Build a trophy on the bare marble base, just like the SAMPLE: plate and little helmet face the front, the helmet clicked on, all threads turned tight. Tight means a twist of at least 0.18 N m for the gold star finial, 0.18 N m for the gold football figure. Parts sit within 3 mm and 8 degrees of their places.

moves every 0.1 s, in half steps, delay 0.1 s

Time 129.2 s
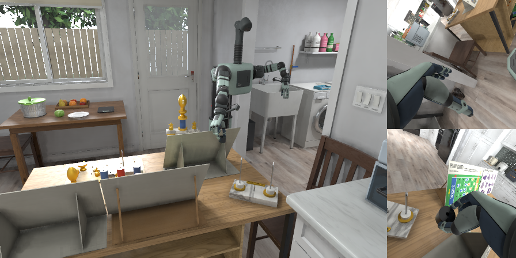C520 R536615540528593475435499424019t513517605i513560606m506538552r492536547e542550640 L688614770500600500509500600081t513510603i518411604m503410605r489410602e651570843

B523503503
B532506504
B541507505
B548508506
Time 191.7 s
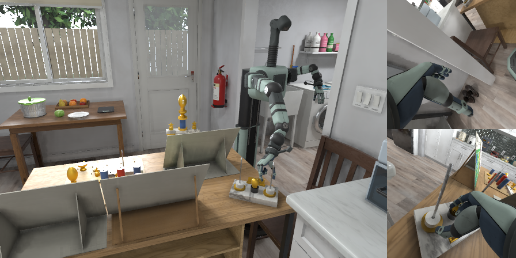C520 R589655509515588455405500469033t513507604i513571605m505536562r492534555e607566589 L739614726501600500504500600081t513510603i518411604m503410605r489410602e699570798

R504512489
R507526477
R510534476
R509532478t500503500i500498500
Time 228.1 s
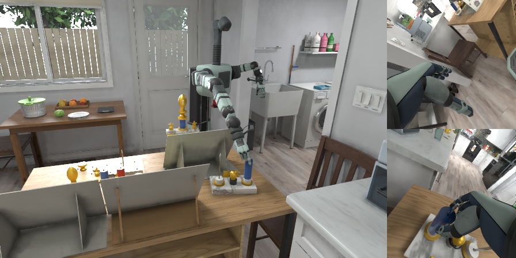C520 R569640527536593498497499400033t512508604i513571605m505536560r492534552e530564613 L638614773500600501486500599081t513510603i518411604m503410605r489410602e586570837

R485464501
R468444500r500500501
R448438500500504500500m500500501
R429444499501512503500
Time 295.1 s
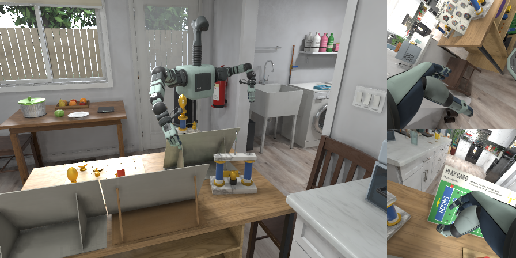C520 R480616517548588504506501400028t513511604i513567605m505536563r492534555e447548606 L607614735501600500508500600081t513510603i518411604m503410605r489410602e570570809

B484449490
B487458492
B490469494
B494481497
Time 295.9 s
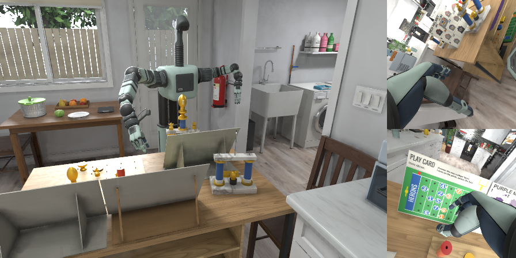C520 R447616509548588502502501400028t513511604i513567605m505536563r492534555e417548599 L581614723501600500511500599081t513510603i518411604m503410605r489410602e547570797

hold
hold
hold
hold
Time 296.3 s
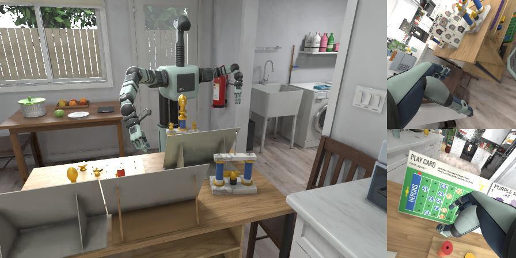C520 R447616509548588502502501400028t513511604i513567605m505536563r492534555e416548599 L581614723501600500512500599081t513510603i518411604m503410605r489410602e547570798

hold
R463504524500498500500
R424512547500494500500
R407528556500494500500
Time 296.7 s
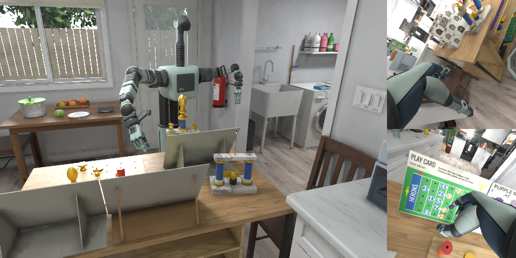C520 R445616511548588502503501400028t513511604i513567605m505536563r492534555e415547600 L581614723500600500511500599081t513510603i518411604m503410605r489410602e547570798

R414540554500494500500
R419552550500494500500
R424554547500492500500
R424558547500492500500
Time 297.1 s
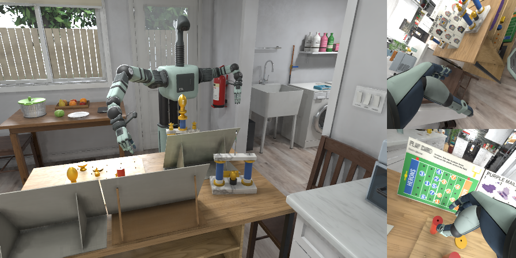C520 R426624522548588504507501400028t513511604i513567605m505536563r492534555e402547605 L581614723501600500511500599081t513510603i518411604m503410605r489410602e547570798

R424560549500494500500
R426564548500494500500
R429566545500494500500
R432570541497494501500
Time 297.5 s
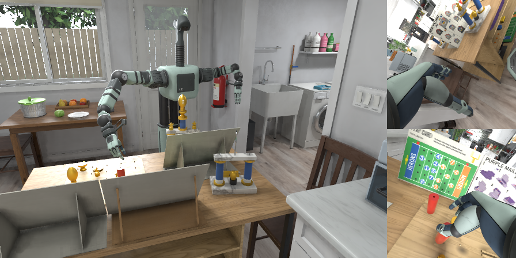C520 R411637531547588506512501401028t513511604i513567605m505536563r492534555e392555608 L581614723501600500511500599081t513510603i518411604m503410605r489410602e547570798

R437570541497494501500
R448558532500494500500e474564523
R461544525500496500500e478552522
R469534519500496500500e489550515
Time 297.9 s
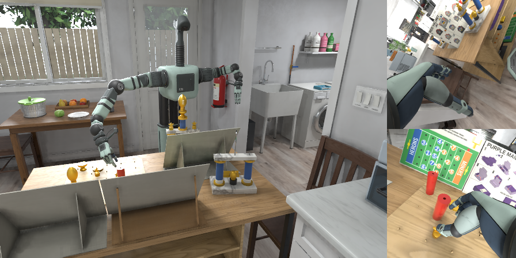C520 R398652539546588508517500401028t513511604i513567605m505536563r492534555e386569612 L581614723501600500511500599081t513510603i518411604m503410605r489410602e547570798

R471532520
R481524515
hold
hold
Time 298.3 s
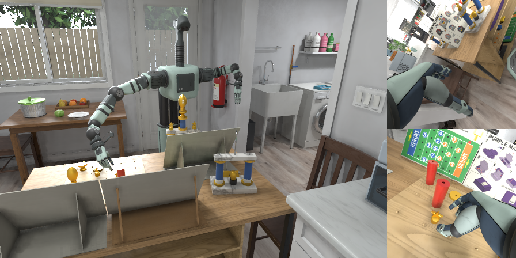C520 R392659542546588509518500402028t513511604i513567605m505536563r492534555e384578615 L581614723501600500511500599081t513510603i518411604m503410605r489410602e547570798

hold
hold
R499498502
R509502499500504500500
R530512493498514499500
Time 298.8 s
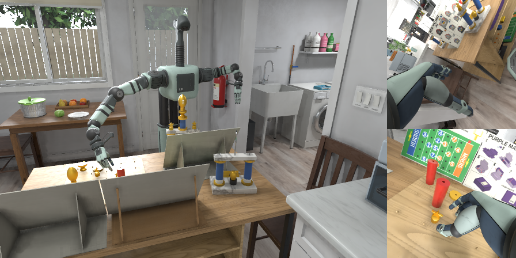C520 R392659542546588509518500402028t513511604i513567605m505536563r492534555e384579615 L581614723501600500511500599081t513510603i518411604m503410605r489410602e547570798

R538522491497518501500
R527530494499512502500
R511534497
R504536501500502500500
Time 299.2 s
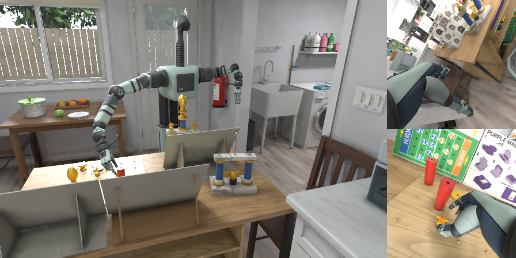C520 R398663540547588504509500400028t513511604i513567605m505536563r492534555e386576613 L581614723501600500511500599081t513510603i518411604m503410605r489410602e547570798

R499534502t500503500i500497500
R499534502t500505500i500495500
R499528502i500495500
R501516503t500505500i500495500
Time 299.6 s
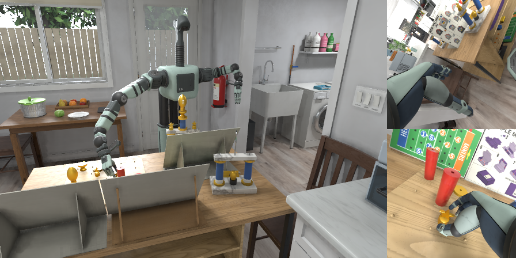C520 R398671540547588504508500400025t513513604i513565605m505536563r492534555e390586613 L581614723501600500511500599081t513510603i518411604m503410605r489410602e547570798

Ri500495500
R500500500t500503500i500495500
R499500502t500503500i500495500
Rt500503500i500495500
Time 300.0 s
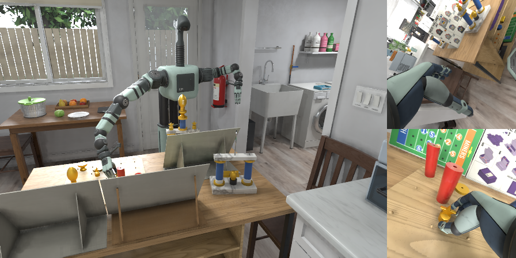C520 R398673540547588504508500400017t513518604i513559605m505536562r492534555e391590613 L581614723501600500511500599081t513510603i518411604m503410605r489410602e547570798

Rt499504500i500495500
Ri500495500
Rt499500500i500498499
Rt501504499i501494498m500500499r500500499
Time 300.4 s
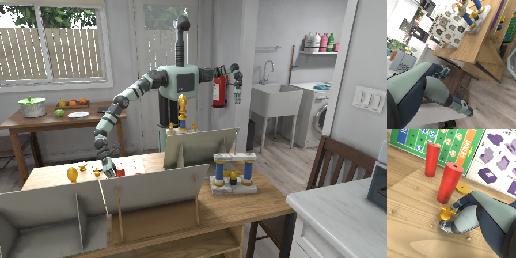C520 R398673540547588504508500400013t513520604i513555606m505536563r492534555e391590613 L581614723501600500511500599081t513510603i518411604m503410605r489410602e547570798

Rt501508498i501492497m500500497r500500497
hold
Rt501509498i501492498m500500497
Rm500500497r500500498
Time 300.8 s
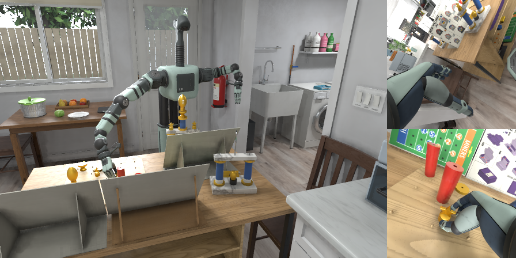C520 R398673540547588504508500400012t513520604i513553605m505537560r492534553e391590613 L581614723501600500511500599081t513510603i518411604m503410605r489410602e547570798

Rr500500498
Rt501509498m500500497r500500498
Ri501491498r500500498
Rm500500497r500500498
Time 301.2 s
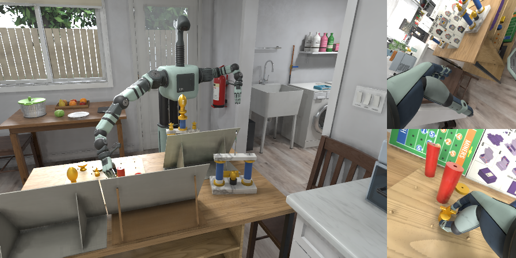C520 R398673540547588504508500400011t513521604i513553605m506537557r492534551e391590613 L581614723501600500511500599081t513510603i518411604m503410605r489410602e547570798

R502498501t501509498r500501498
Rm500500498r500501498
Rt501510498i502490497m500501498
Rr500501499
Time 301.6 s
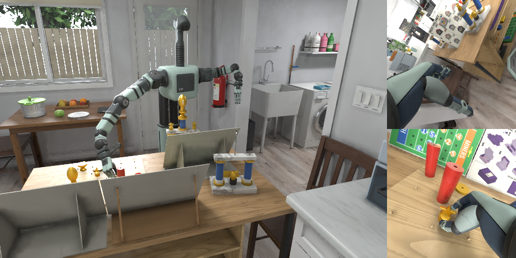C520 R399673540547588504508500400011t513521604i513553605m506537554r492534549e391590613 L581614723501600500511500599081t513510603i518411604m503410605r489410602e547570798

Rr500501499
R499496502t501511498
R498474499r500501499
R498448499e469424499
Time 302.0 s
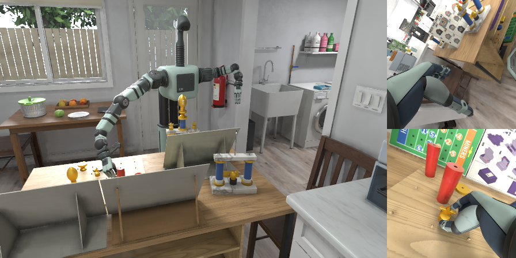C520 R399673540547588504508500400012t513521604i513553605m506538553r492536547e391590613 L581614723501600500511500599081t513510603i518411604m503410605r489410602e547570798

R499438502500504500500
R502442507500504500500
R500446506500504500500
R501448503500506500500
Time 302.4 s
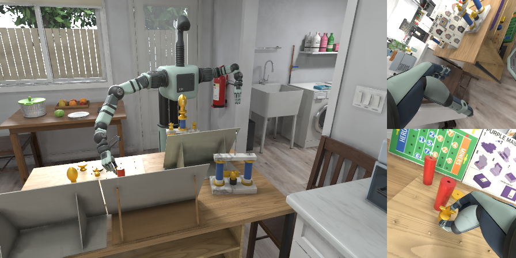C520 R398662540547588502506499400011t513521604i513553605m506538553r492536547e384574614 L581614723501600500511500599081t513510603i518411604m503410605r489410602e547570798

R502450501500506500500
R503450499500506500500
R504452499500504500500
R508452501500504500500
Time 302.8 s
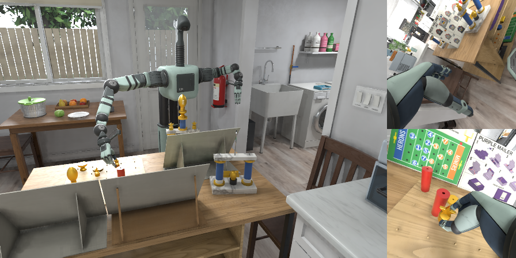C520 R398652540547589500501499400011t513521604i513553605m506538553r492536547e375569622 L581614723501600500511500599081t513510603i518411604m503410605r489410602e547570798

R506452502502504501500
R507440498502510501500
R513416492500520500500
R519400487499528502500e491518520
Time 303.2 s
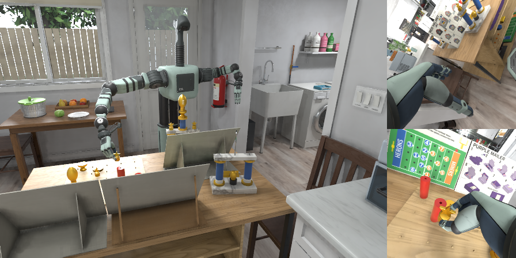C520 R399642540547588498497500400011t513521604i513553605m506538553r492536547e370574631 L581614723501600500511500599081t513510603i518411604m503410605r489410602e547570798

R524402483499534502500
R530414478500538500500
R535430475500538500500
R536440472500538500500
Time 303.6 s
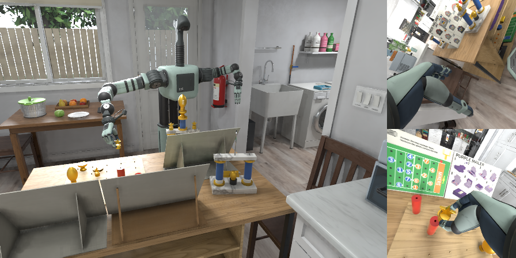C520 R404622536545588487473500404011t513521604i513553605m506538553r492536547e369575632 L581614723501600500511500599081t513510603i518411604m503410605r489410602e547570798

R536446472500538500500
R538450474499538502500
R538452474497538501500
R538452474498540499500
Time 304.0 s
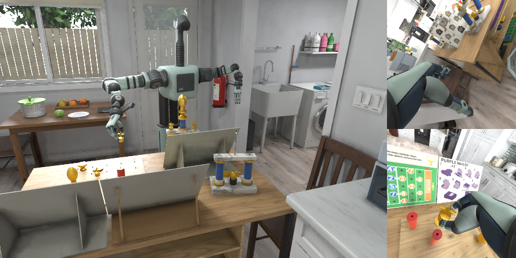C520 R411611530540588476448500415011t513521604i513553605m506538553r492536547e374565623 L581614723501600500511500599081t513510603i518411604m503410605r489410602e547570798

R536452474500540500500
R536450472500540500500t502511497
R536450472500540500500
R530458478498532499500
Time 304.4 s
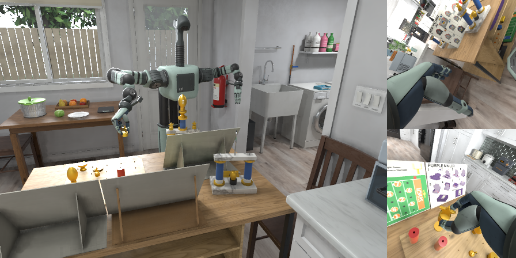C520 R419601523531588465426500433011t513521604i513553605m506538553r492536547e388550612 L581614723501600500511500599081t513510603i518411604m503410605r489410602e547570798

R516478490
R502494501500506500500
Rt500507499i500493498
Rt500504499i500496499r500500501
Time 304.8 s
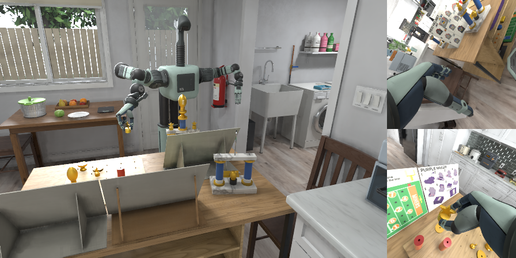C520 R423596520526588461417500445011t514521604i513553605m506538553r492536547e398544607 L581614723500600500511500599081t513510603i518411604m503410605r489410602e547570798

Rm500500502r500499502 B500502500
R500498500 B502507500
Rm500499502r500499502 B504516500
B507526501
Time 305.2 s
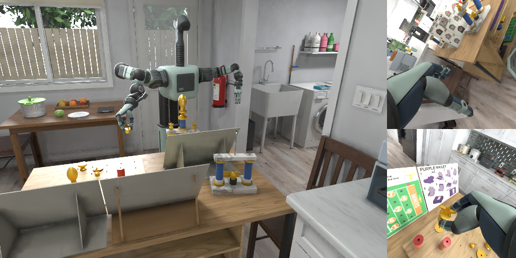C520 R423596520526588461417500445012t514521604i513554605m506538554r492535548e400543608 L581614723501600500511499599081t513510603i518411604m503410605r489410602e548570798

B509535501
B511543502
B512550502
B513556502
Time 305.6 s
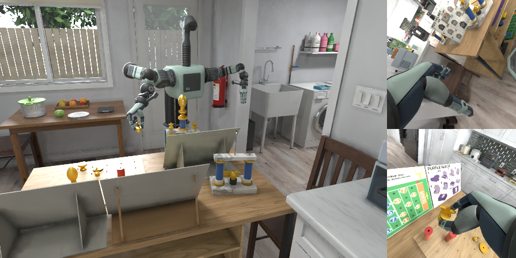C520 R437596525526588461417500445012t514521604i513554605m506537555r492535549e414543612 L595614728501600500511499599081t513510603i518411604m503410605r489410602e561570803

B515561502
B516564502
B517567503
B517569503
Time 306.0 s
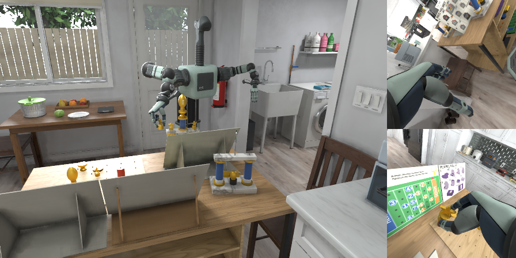C520 R463596533526588461417500444012t514521604i513554605m506537555r492535549e438543620 L619614737501600500511499599081t513510603i518411604m503410605r489410602e585570812

B517569503
B517568502
B516564502
B515560502
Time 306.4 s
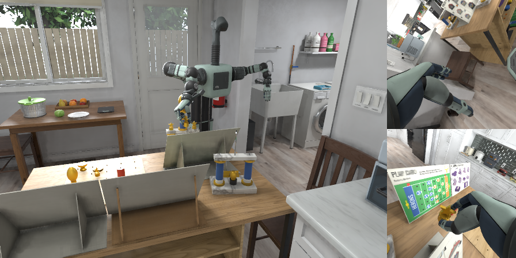C520 R493596543526588461418500443012t514521604i513554605m506537555r492535549e467543630 L647614749500600500510500600081t513510603i518411604m503410605r489410602e612570823

B513555502
B512549502
B510542502
Rt499504499m500500501 B508534501
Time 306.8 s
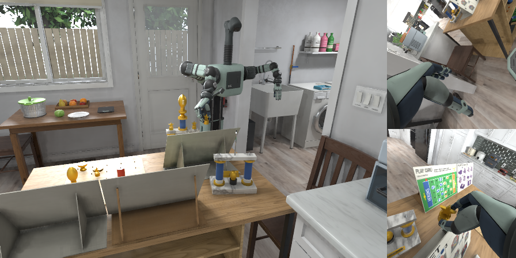C520 R517596552526588461418500443012t514521604i513554605m506537555r492535549e490543638 L670614758500600500509500600081t513510603i518411604m503410605r489410602e634570832

B506525501
B504516500
B503507500
B507503501
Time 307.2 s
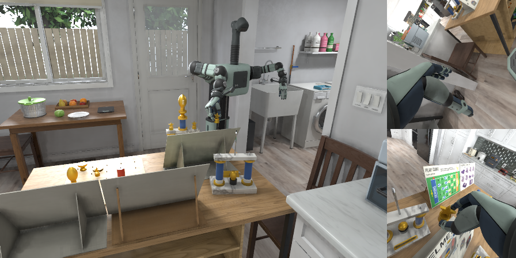C520 R529595556527588461418500443012t513520604i513554605m506537556r492535549e501543642 L681614763500600500509500600081t513510603i518411604m503410605r489410602e644570836

B517506504
B529513506
Rt500506499i501494498 B540518508
Rt500507499 B549522509
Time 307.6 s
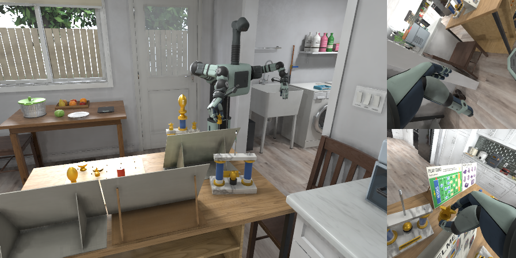C520 R533596552528588462419501442012t513520604i513554605m506537556r492535549e509543638 L684613760501600500508500600081t513510603i518411604m503410605r489410602e650570833

Rm500501500 B554524510
Ri501494499m500501499 B555525511
Rr500500499 B554524511
Rt501507499 B549522509
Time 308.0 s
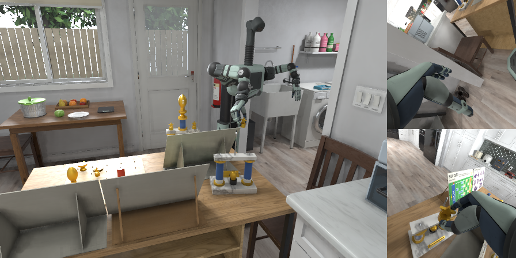C520 R563596538528588463420500440012t513521604i513554605m506537556r492535549e532543624 L707614751500600501505499600081t513510603i518411604m503410605r489410602e668570824

B542519508
B532514506
B520509504
hold
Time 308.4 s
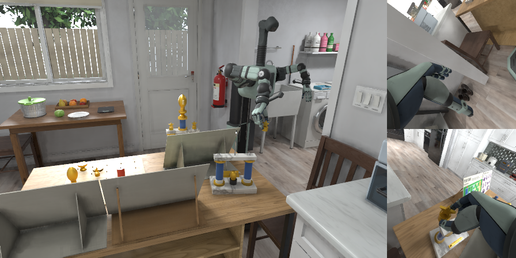C520 R585596528529588463422500438012t513521604i513554606m506538555r492535548e552543613 L724615744500600501503499600081t513510603i518411604m503410605r489410602e683570816

hold
hold
hold
hold
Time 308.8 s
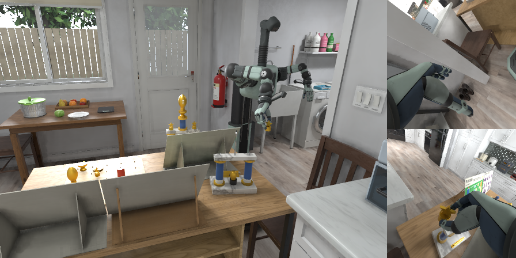C520 R585595528529588463422500438012t513521604i513554606m506538555r492535548e554543613 L725614744501600500502500600081t513510603i518411604m503410605r489410602e684570815

hold
hold
hold
hold
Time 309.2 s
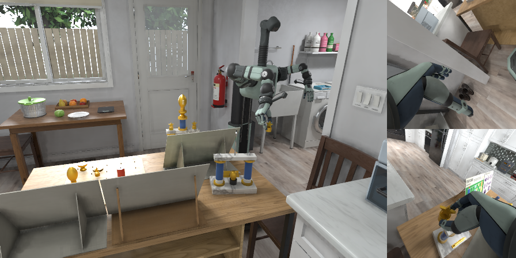C520 R587596527529588463422500437012t513521604i513554606m506538555r492535548e555543612 L726614743500600501502499600081t513510603i518411604m503410605r489410602e685570815

hold
R493504502500502500500
R468528502500516500500
R438556503500530500500
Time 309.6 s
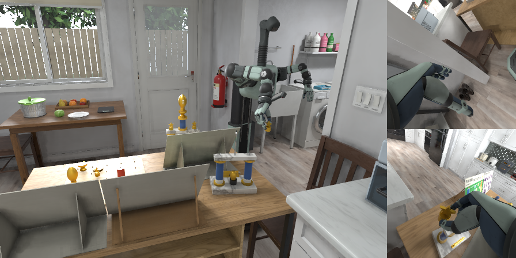C520 R586596528529588463422500438012t513521604i513554606m506538555r492535548e554544612 L725614744501600500502500600081t513510603i518411604m503410605r489410602e685570815

R428580502500538500500
R434592502500538500500
R453592504500532500500
R469582505498524499500
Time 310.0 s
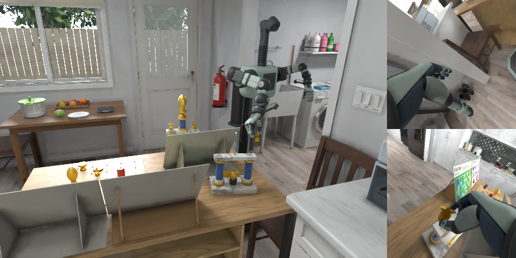C520 R573611527520588458409500459012t513521604i513554606m506538555r492535548e555549610 L725614744501600500502500600081t513510603i518411604m503410605r489410602e685570815

R484548503498512499500
hold
hold
hold
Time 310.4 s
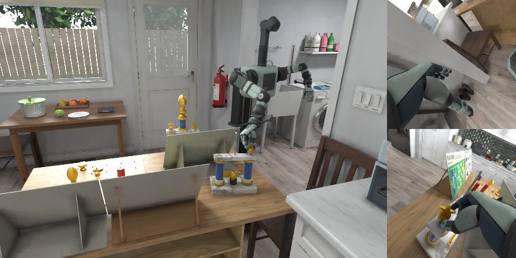C520 R568623527515588455405500469012t513521604i513554606m506538555r492535548e558553608 L726614744501600501502499600081t513510603i518411604m503410605r489410602e685570815

R499500502
R497504501
R495506503498500499500
R492508504499500497500
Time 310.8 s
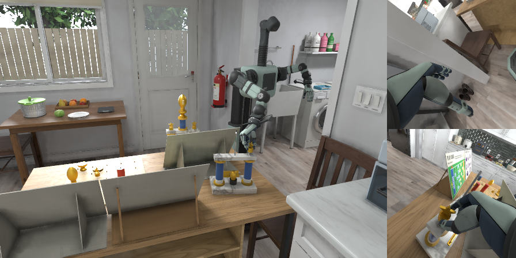C520 R568623528515588455405500469012t513521604i513554606m506538555r492535548e558554608 L725614744501600500502500600081t513510603i518411604m503410605r489410602e685570815

R492508504499500497500
R495508503
R497510501
R499512502
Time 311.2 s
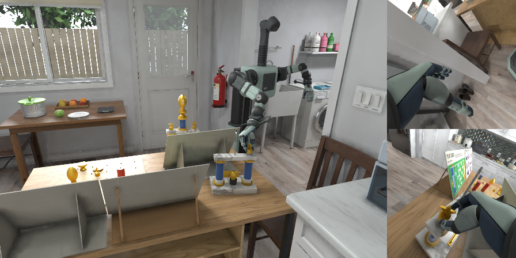C520 R567625528516588455405501469012t513521604i513554606m506538555r492535548e557554609 L725614744501600500502500600081t513510603i518411604m503410605r489410602e685570815

R499510502
Rt501505499i501495499
Ri500494499r500500501
Rt500507498i500493498
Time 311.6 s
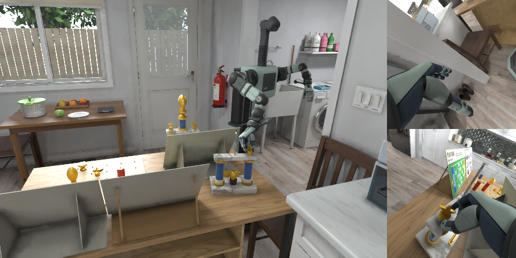C520 R567627528516588454405501469012t514521605i513554606m506538555r492535548e557555608 L726614744501600500502500600081t513510603i518411604m503410605r489410602e685570815

Rt500508498i501492497r500501500
R497500501500506500500t500510498i502490497m500500499r500501499
R499500502500520500500t500511497r500501498
R501500503500532500500t500512497i501490497m500500498
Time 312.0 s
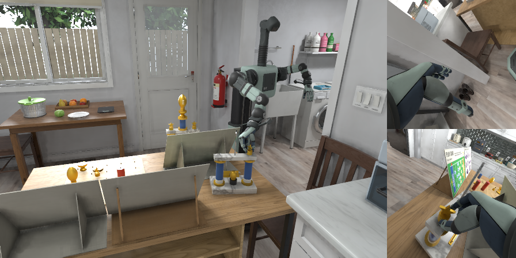C520 R567627528515588454404501472012t514521604i513553605m506538554r492536548e558555608 L725614744501600500502500600081t513510603i518411604m503410605r489410602e685570815

R502500501500538500500t501513497
R502498501500534500500t501507498i501494498
Rt501501500i501499500m500500501r500500501
R497500501498506499500t501499500i501500500
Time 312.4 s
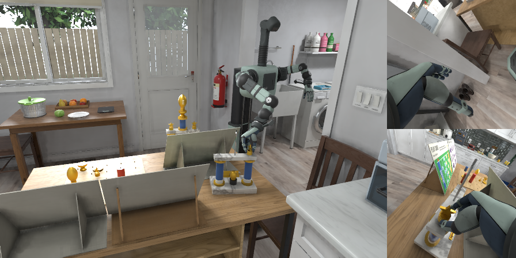C520 R568627528504588452400502495012t512521604i513553605m506538553r492536547e571557605 L726614744500600500502500600081t513510603i518411604m503410605r489410602e685570815

Rt501499500i500501500
Rt501499500
Ri500501500
Rt500497500i500504500
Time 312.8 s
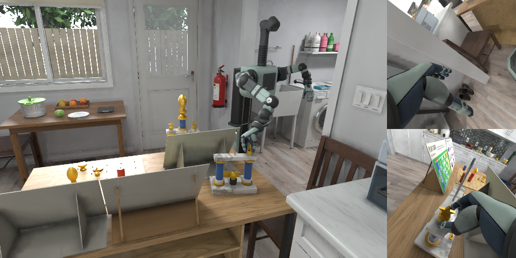C520 R567627528504587452400502496015t513518604i513554605m506538554r492536548e572558604 L725614744501600500502500600081t513510603i518411604m503410605r489410602e685570815

Rt500492500i500510500m500499503r500499503
R499498502t500489500i500512500m500499506r500499504
Rt500493500m500499506r500499504
Rt500498500i500505500m499500505r500499504
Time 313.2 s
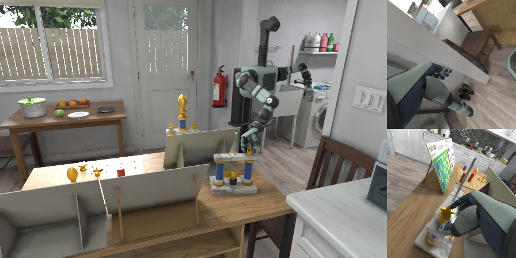C520 R567627528503587452400502496027t513510604i513564606m506536558r492535551e572558604 L725614744501600500502500600081t513510603i518411604m503410605r489410602e685570815

Rt499502500i499502500r500499503
R499492502t499500500i499502500r500499503
R499476504t500496500i500505500m500500501
R498462506502498501500t500492500i500509500
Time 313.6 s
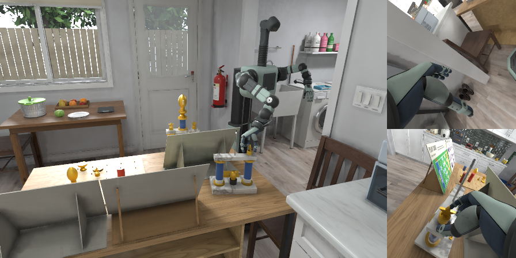C520 R568626528503587452400502496029t512510604i513568606m505537562r492534555e572557604 L725614744501600500502500600081t513510603i518411604m503410605r489410602e685570815

R499458508506494500500t500490500i500511500e492470506
R499462508511488499500t500489500i500511500e491464508
R500472506515480499500t500488500i500511499e487468508
R501480504520474496500
